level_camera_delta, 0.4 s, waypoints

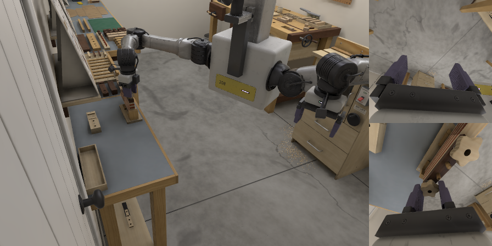R -239 637 1116, 0 100 0, 34 0 94, 35. L 401 468 654, 0 100 0, -76 0 65, 94. Base. Camera 784, 1 59 81, 100 -2 0

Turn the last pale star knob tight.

R501501498500612500465 L500500500 B501499500
